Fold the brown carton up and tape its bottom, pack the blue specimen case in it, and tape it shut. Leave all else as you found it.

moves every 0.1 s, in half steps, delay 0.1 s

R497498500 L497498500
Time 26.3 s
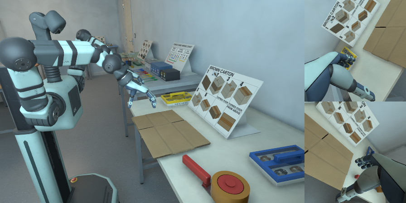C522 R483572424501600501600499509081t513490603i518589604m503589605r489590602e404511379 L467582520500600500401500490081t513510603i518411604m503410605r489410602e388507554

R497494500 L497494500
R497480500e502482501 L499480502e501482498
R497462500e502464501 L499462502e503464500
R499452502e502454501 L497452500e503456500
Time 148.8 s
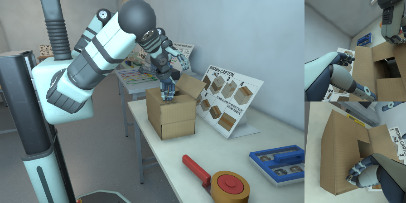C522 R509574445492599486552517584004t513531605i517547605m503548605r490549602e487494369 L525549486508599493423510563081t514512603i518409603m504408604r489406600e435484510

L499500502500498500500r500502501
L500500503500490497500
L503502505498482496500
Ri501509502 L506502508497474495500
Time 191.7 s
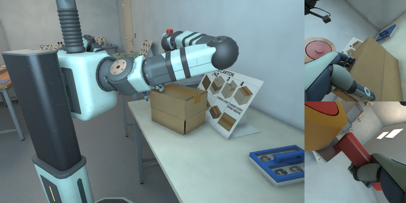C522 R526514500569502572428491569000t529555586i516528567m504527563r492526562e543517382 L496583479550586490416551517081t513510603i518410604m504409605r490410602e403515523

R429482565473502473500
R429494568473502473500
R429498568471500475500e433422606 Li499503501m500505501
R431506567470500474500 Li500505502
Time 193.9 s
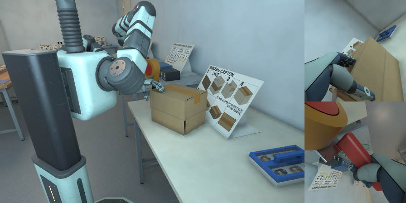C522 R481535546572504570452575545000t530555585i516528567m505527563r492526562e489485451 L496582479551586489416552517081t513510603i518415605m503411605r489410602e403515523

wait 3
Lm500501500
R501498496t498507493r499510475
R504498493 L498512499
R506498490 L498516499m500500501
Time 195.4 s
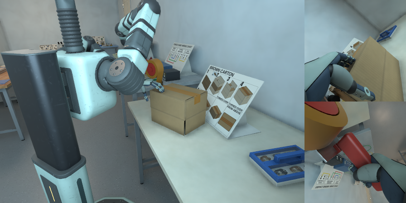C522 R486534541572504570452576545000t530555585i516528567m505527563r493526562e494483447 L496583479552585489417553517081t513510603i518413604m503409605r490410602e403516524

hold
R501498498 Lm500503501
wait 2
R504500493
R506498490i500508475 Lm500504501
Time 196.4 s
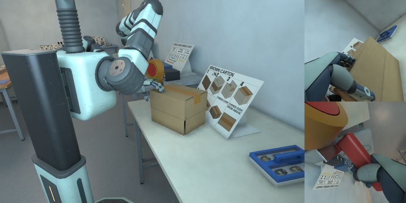C522 R487534540572504570452575545000t530555585i516528567m505527563r492526562e496484447 L496583479552585489417553517081t513510603i518413604m503410605r489410602e403516524

hold
Rr499510475 Lm500505501
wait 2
R507504492
R509508489
R509514489
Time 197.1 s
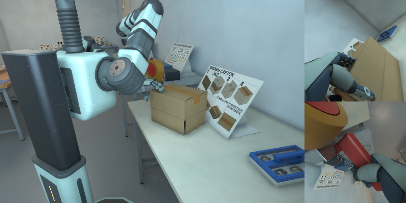C522 R487534539572504569452575546000t530555585i516528567m505527563r493526562e497484446 L496583479552585489417553517081t513510603i518413604m503410605r489410602e403516524

R507520492m500516491
R505526494 Lm500505501
R505526494i500508475 Li499513503
R505524494
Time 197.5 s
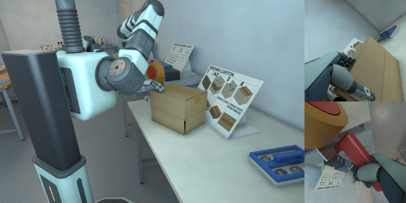C522 R488538539572504569451574546000t530555585i516528567m505527563r493525562e498485447 L496583479552585489417553517081t513510603i518413604m503410605r490410602e403516524

R505522494 Lm500506501
R504520493t498506495
R505516494
R504508495
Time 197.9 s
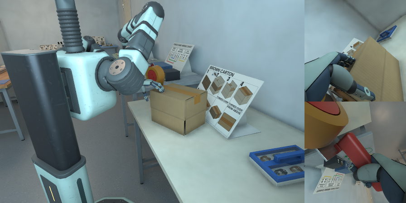C522 R488543539572504569451574546000t530555585i516528567m505527563r493525562e498487449 L496583479552585489417553517081t513510603i518412604m503410605r489410602e403516524

Rm499516491
hold
Rr498510476
Lm500506502
Rt498506496
hold
R503500497
R493498505
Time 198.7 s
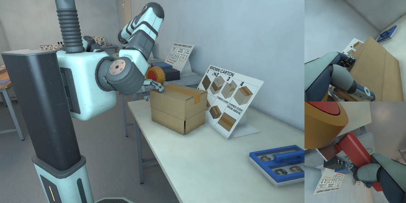C522 R488544539572504569451574546000t530555585i516528567m505527563r492525562e498487449 L496582479552585489417553517081t513510603i517413605m503410606r489410602e403516524

R484496515m499516491 Lm500506501
R472492526
R468482530497498497500r499510475
R473464524502498501500
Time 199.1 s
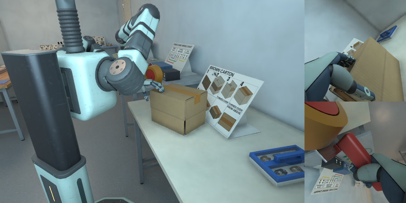C522 R484543543572504570452576545000t530555586i516528567m504527563r492526562e493488452 L496582479552585489417553517081t513510603i517413605m503410606r489410602e403516524

R488440511506500508500e501490490
R500412497511500512500 Lm500506500
R509396487514500515500
R514392481515498516500
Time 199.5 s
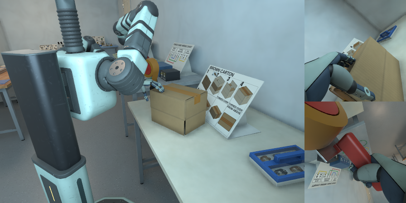C522 R482529546571504570447568550000t530555586i516528567m504527563r492526562e492485450 L496582479552585489417553517081t513510603i517413605m503411605r489410602e403516524

R521402473517498517500 L498512499
R537414461518500519500t497506494e562482442 L498502499i500512502e498492499
R550426446520500520500 L495486496m500505501
R561436434521500521500 L491468495i500511502
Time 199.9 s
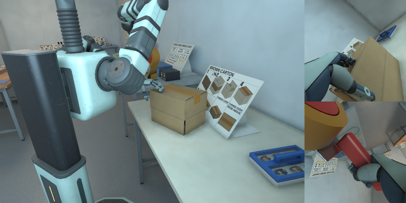C522 R488509539571503571438552559000t529555585i516528567m504527563r492526562e501479438 L496582479551586489416552517081t513510603i517416605m503414605r490410602e403515524

R563440428521500521500t498506495 L477452487i500509502m500499500
R562440427521500521500 L449444473i500497500m500496500
R561442428521500521500e573530415 L434450469i500489498m500495500
R559444430521500521500 L445462478i500487497
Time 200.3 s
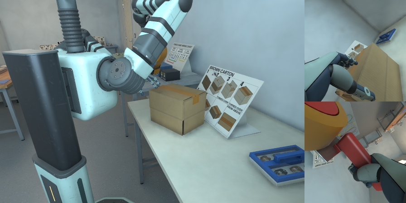C522 R502496524570502571431530566000t529555585i516528567m504527563r492526562e518479419 L489572476549586490415550517080t513510603i517423607m503413606r489410602e397506522

R562446432520500523500 L465476491502502501500i500490497
R565446432521498524500i501508475 L483488498
R569456433524498524500 L491492508
R575472436526500525500 L486486525500496503500
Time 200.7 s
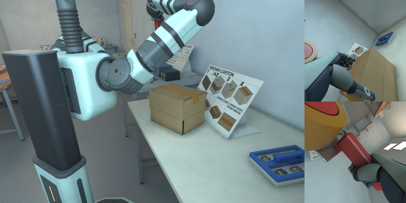C522 R516485509569502572428506569000t529555585i516528567m504527563r492526562e530488400 L482567474549587490415550518081t513510603i517411604m503411606r490410602e389501520

R581486438529500528500 L474474544500492506500
R583496440532500531500m500515490 L460464561501492508500
R585502439532498531500 L449456570502490510500
R587502441532498531500 L442454569502490513500
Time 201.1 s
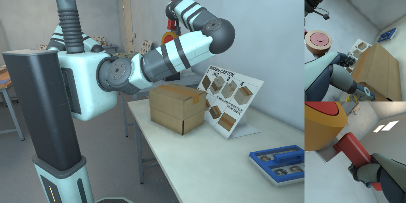C522 R535483496569500572430474567000t529555585i516528567m504527563r492526562e539506383 L476561485545589493412546513081t513510603i517411604m503411606r489410602e378496518

R583506448532500533500 L436452561502490513500
R570516463528504535500 L434454554502488513500
R552532487524508540500 L431454554502488513500
R528550517518512543500t499507495 L437454562501488511500e427514471
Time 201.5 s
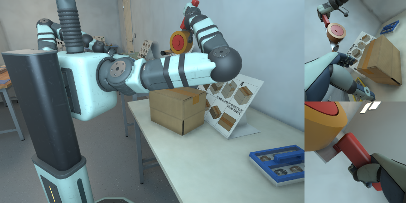C522 R553487486571502571442444559000t529554585i516528567m504527562r492526562e541523371 L462551498537593497407538506081t513510603i517411604m503411606r490410602e356493510

R509564538514514547500 L442452569501490511500e441530485
R502570547513514549500m501516491 L444452573502490513500e454538494
R503572548512516550500 L448456568502490513500e470534500
R504572546512516550500e516492570 L458464551502492510500e482524503
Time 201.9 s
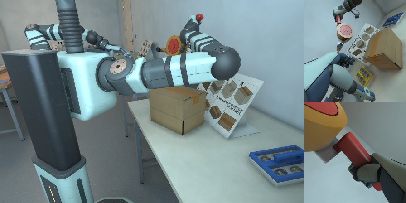C522 R556503493574519564471423557000t530554585i516528567m505527563r492526562e543523376 L450541513530596500404530499081t513510603i517411604m503411606r489410602e342499505

R503570545513516549500t498508494e515496574 L472476532500494506500e490512502
R504572544512516550500r500510476e510496576 L487488512e500504500
R504572544512516550500 L496496502
R506572545512516550500
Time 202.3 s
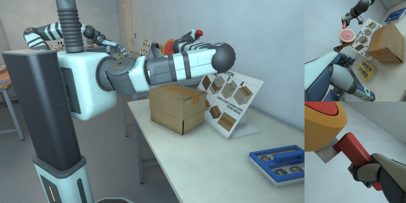C522 R558520503571540558507414551000t530554585i516528567m505527563r492526562e545522391 L445537519526597500404526495081t513510603i517411604m503411606r489410602e339502506

R503566542511514547500
R502554531511512539500m499516490e504534556
R503536518507508528500r500510475
R502516507
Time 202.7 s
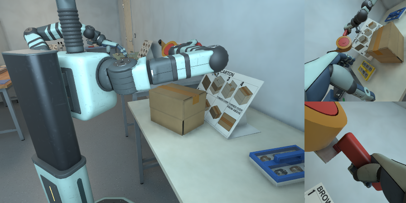C522 R559534512563555554536417542000t530554585i516528567m505527563r492526562e546525404 L445537520526597501404526495081t513510603i517411604m503411606r490410602e339502506

R498500499
R497498495502500504500
R498498496503500505500
R498498499
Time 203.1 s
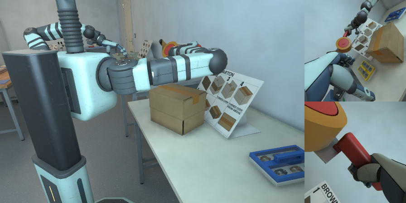C522 R559535512562557554540418541000t529554585i516528567m504527563r493526562e546527406 L445537519526597501404526496081t513510603i517411604m503411606r490410602e339502505

R498498499503500505500t499509493
hold
R498498496505500504500r499510475
Rt498509493
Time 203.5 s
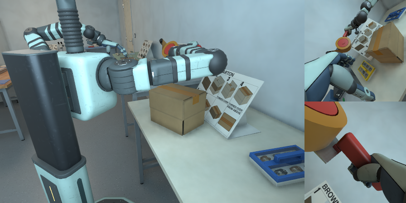C522 R559535512561557555541418541000t530555586i516528567m504527563r493526562e546528406 L445537520526597501404526495081t513510603i517411604m503411606r489410602e339502506

hold
R498496499
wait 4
Ri502509475
hold
Rm501516491
hold
Rt498509492
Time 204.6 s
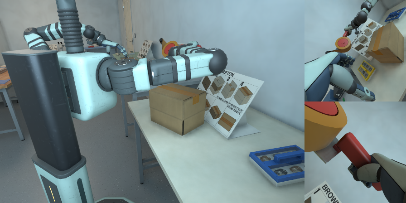C522 R559535512561557555541418540000t530555586i516528567m505527563r492526562e546527406 L445537519526597501404526495081t513510603i517411604m503411606r489410602e339502506

hold
hold
Ri501509475
Rm499516491
hold
hold
hold
Rt498510492r500510475
hold
hold
hold
hold
hold
hold
hold
hold
hold
hold
hold
hold
hold
hold
hold
hold
Ri501509475
hold
hold
hold
hold
hold
hold
Rr499510475
hold
hold
hold
hold
hold
Rt498510491
Rm501516490
hold
hold
hold
hold
hold
Rm499516490
hold
hold
hold
hold
Rr500510475
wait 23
Rr499510475
Rt498511491
B500500492
B501501479
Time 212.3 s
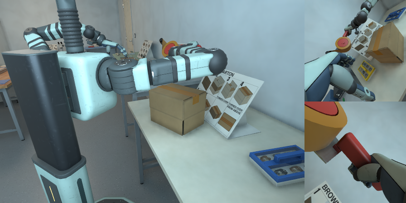C522 R559535512561557555541418540000t530555585i516528567m505527563r492526562e546527406 L445537519526597501404526496081t513510603i517411604m503411606r489410602e339502506

B502502464
B503502452
B503502441
B503503433
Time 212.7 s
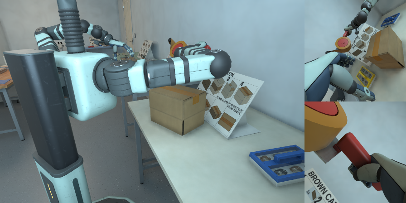C522 R569535496567557547545418535000t530555585i516528567m505527563r492526562e545527395 L457537517526596497404526507081t513510603i517411604m503411606r489410602e349502514

B503503428
B504503427
B504503430
B503503436
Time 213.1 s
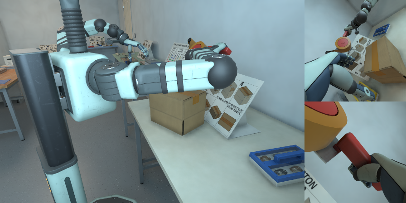C522 R584535464576557532552418524000t530555585i516528567m505527563r492526562e538527370 L479537508525597492407526528081t513510603i517411604m503411606r489410602e372502528

B503503443
B502502454
R496498499503500503500 B502501468
R496498499 B501500483
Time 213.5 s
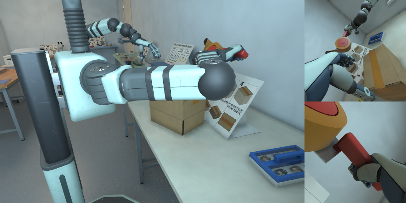C522 R590535438580557520555418516000t530555585i516528567m505527563r492526562e529527352 L493537499523597488413526542081t513510603i517411604m503411606r489410602e392502536

hold
hold
hold
hold
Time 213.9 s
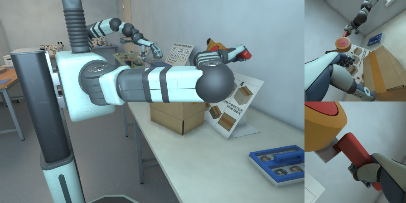C522 R590535435580557518555418515000t530555585i516528567m505527563r492526562e527528349 L494537497523597488414526543081t513510603i517411604m503411606r489410602e396502537

Rr500510475
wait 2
R496496499
hold
Rt497510491
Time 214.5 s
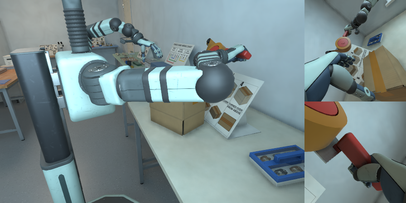C522 R590535435580557518555418515000t530555585i516528567m505527563r493526562e527528349 L494537498523597488414526543081t513510603i517411604m503411606r490410602e396502537

R497498495503500503500
R494502476500498506500
R489508453496494510500
R482514423493492517500
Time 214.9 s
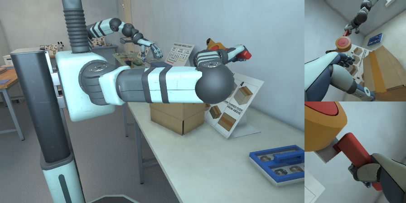C522 R590535434579558518556419516000t529555585i516528567m505527563r493526562e527528347 L495537498523597488414526543081t513510603i517411604m503411606r489410602e396502537

R478518401489490522500t498510491
R477520389487490523500r499510475
R476520391487490523500
R478518395490488523500
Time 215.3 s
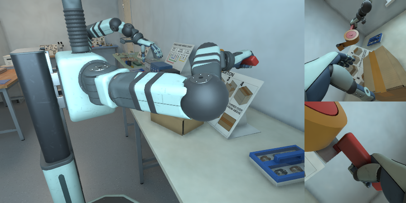C522 R586540415570569517564429528000t529555585i516528567m505527563r493526562e517530331 L494537497523597488414526543081t513510603i517411604m503411606r490410602e396502537

R478518395487488523500
R478518395487490523500
R476520397487490523500
R478526401489488522500
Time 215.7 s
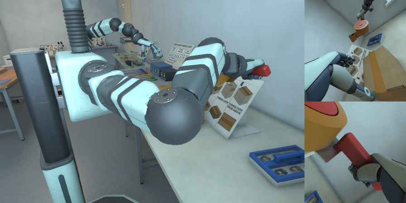C522 R581545392557581514572443540000t529555585i516528567m505527563r492526562e501532317 L494537497523597488414526543081t513510603i517411604m503411606r490410602e396502537

R481534406489488522500
R483552416487488523500
R484566424487488523500
R484574430489490522500e469500486
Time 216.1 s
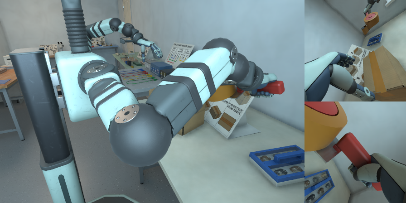C522 R576554371542590509575460552000t529555585i516528567m505527563r492526562e489535310 L494537497523597488414526543081t513510603i517411604m503411606r490410602e396502537

R486576431489490522500
R484578433487490523500
R485578436487490523500
R486582437487490521500
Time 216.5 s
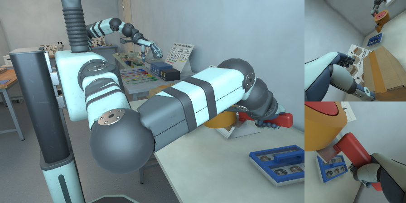C522 R573571356527596501575478562000t529555585i516528567m505527563r492526562e483535308 L494537497523597488414526543081t513510603i517411604m503411606r490410602e396502537

R488582444490490518500
R489590458494492516500m500516491
R493594478496496510500
R495596490
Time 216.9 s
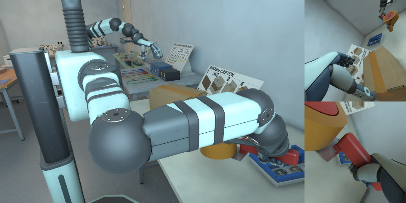C522 R570591343515599494573493569000t529555585i516528567m505527563r492526562e483535308 L495537497523597488414526543081t513510603i517411604m503411606r489410602e396502537

R496590499
R497572503503500503500
R497554503
R497540503
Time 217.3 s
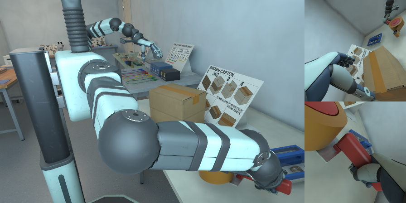C522 R569611342513599493572495569000t529555585i516528567m505527563r492526562e486536309 L495537497523597488414526543081t513510603i517411604m503411606r490410602e396502537

R496534502
R497524500
R496516502
R496506502
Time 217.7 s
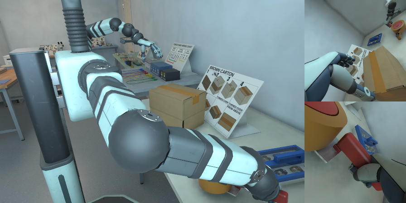C522 R570619342513599493572495569000t529555585i516528567m505527563r492526562e489537310 L495537497523597488414526543081t513510603i517411604m503411606r489410602e396502537

hold
Rt498509492
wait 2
R499498502496500499500t499499501i501505489m500503494r500503491
Rt499493507i501502501m500504499r500502492
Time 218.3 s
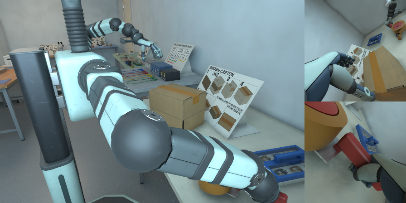C522 R569620342513599494572495569000t529555585i516528567m505527563r492526562e490537310 L495537497523597488414526543081t513510603i517411604m503411606r490410602e396502537

Rt496477518i501511525m500510519r499502504
R497498500t490453520i502536537m499529535r498518528
Rt485445512i501552530m499554536r497543535
Rt489460503i501545513m499547523r497554527
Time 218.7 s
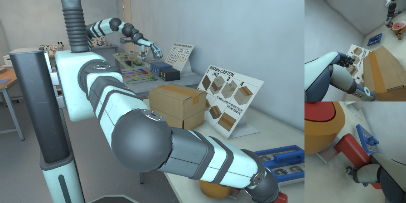C522 R569620342513599494572495569000t527535602i517539593m505535582r491530576e490537311 L494537497523597488414526543081t513510603i517411604m503411606r489410602e396502537

Rt494475497i499527499m500535506
Rt495487497m500517500r501521500
Rt496493498i500506498r501511498
Ri500504499r501507499
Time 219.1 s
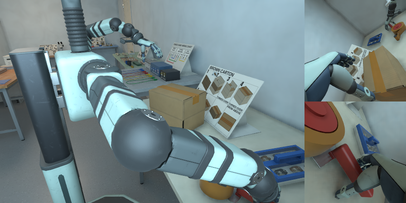C522 R569620342513599493572496569081t515492604i517585605m503586605r489583603e490537311 L494537497523597488414526543081t513510603i517411604m503411606r489410602e396502537

hold
hold
hold
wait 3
R497480500 L492514512497504497500
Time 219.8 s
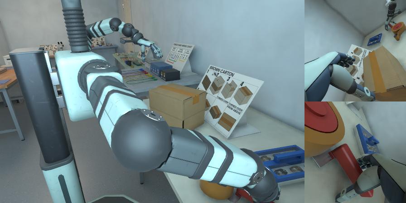C522 R569620342513599493572496569081t513489603i518589604m503589606r490590602e490537311 L494537497523597488414526543081t513510603i517411604m503411606r490410602e396502537

R497456500 L489534525495510493500
R496430502 L486554541494518492500
R496414502 L482568551492522488500
R497408503 L481572555491524486500
